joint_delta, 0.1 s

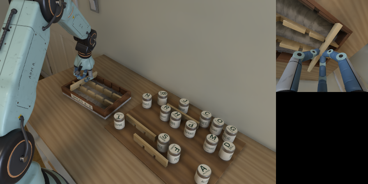R joints -38 40 90 16 40 -73, 429 405 78, -4 25 -97, -15 96 26, 3, tips 0 -15 146, 5 5 144, -4 5 145. Torso joints 317. Base. Camera 26 -410 678, 54 57 -62, 73 -69 1

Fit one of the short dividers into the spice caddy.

R501503497496506488520t500525485i474483477m527482475
